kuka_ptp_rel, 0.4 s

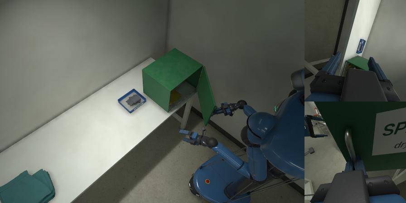R joints -3 -18 116 61 -64 -69, 424 -21 991, 45 82 -36, 88 -48 0, 12. L joints 15 -35 133 -14 -37 105, 399 334 1012, 81 36 -45, 41 18 89, 85. Torso joints 757. Base. Camera 23 870 2270, 49 -33 -80, -56 -83 0

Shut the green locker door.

R: PTP_REL {A1 -13.74, A2 5.06, A3 -4.22, A4 -10.91, A5 15.36, A6 13.89}
R: GRIP(8.0)
L: PTP_REL {A1 0.08, A2 -0.05, A3 0.03, A4 0.11, A5 0.06, A6 -0.11}
